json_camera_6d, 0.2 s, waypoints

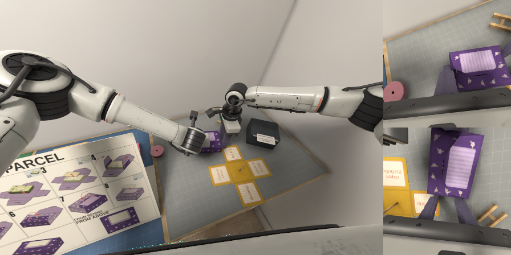R 146 67 608, 0 67 74, -6 -74 67, 44. L -8 66 601, -4 12 99, 100 -5 4, 0. Base. Camera 1363, 0 -67 -75
{"right": {"position": [0.146, 0.067, 0.608], "rotation": [-0.998, 0.040, -0.042, -0.058, -0.740, 0.670], "gripper": 0.044}, "left": {"position": [-0.008, 0.066, 0.601], "rotation": [-0.050, -0.992, 0.120, 0.998, -0.046, 0.042], "gripper": 0.000}, "base": [0.000, 0.000, 0.000]}

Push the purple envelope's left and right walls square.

{"right": {"position": [0.152, 0.065, 0.606], "rotation": [-0.997, 0.011, -0.074, -0.058, -0.742, 0.668], "gripper": 0.084}, "left": {"position": [-0.015, 0.063, 0.598], "rotation": [-0.045, -0.992, 0.119, 0.998, -0.040, 0.048], "gripper": 0.000}, "base": [0.000, 0.000, 0.000]}
